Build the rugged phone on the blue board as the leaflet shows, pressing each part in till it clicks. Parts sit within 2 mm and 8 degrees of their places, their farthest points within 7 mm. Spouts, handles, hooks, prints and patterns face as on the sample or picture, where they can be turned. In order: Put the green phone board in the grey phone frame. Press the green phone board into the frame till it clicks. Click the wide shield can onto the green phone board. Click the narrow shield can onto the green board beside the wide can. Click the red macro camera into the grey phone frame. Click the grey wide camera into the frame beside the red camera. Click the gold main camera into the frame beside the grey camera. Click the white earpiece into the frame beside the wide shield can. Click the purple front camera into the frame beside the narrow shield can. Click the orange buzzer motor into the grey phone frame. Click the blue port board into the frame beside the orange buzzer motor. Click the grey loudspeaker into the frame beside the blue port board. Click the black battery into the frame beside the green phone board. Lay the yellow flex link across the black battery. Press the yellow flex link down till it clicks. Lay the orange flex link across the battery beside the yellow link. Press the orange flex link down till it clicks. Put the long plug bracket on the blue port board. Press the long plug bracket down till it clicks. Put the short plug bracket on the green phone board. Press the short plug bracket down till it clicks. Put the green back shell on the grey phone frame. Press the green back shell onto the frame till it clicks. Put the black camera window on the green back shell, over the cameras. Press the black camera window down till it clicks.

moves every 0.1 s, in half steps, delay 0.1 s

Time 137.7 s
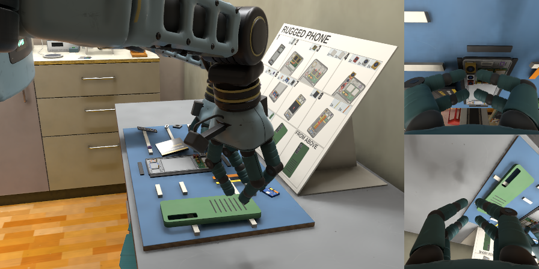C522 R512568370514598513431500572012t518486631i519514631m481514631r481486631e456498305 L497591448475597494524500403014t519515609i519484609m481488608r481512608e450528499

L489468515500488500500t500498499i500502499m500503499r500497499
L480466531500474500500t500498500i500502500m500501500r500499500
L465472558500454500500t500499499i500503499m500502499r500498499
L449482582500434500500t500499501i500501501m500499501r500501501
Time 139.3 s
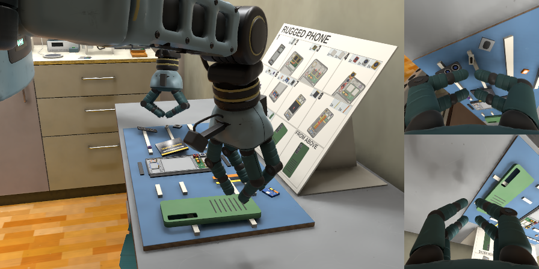C522 R512568371514598513431500572012t518486631i519514631m481514631r481486631e457498305 L473585490496596474599500486008t519512609i519488610m481488609r481512609e407522540

hold
L496510499
L496520499
L496530499
L497532501
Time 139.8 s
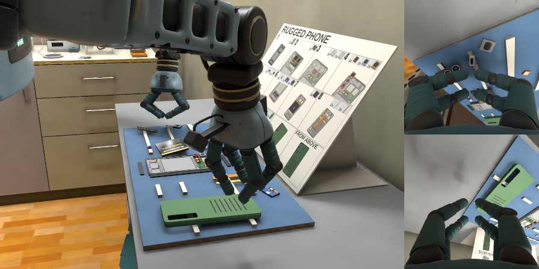C522 R512568371514598513431500572012t518486631i519514631m481514631r481486631e456498305 L472587490496596474599500486008t519512609i519488610m481488609r481512609e408523540

L498528499501500498500
L498522499
L498514499
L497508501
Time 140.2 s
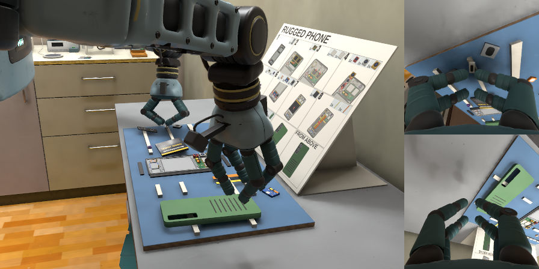C522 R512568371514598513431500572012t518486631i519514631m481514631r481486631e456498305 L472591490496596474599500486008t519512609i519488610m481488609r481512609e408524540

L497504501
hold
hold
Lt500495500i500505500m500505500r500495500
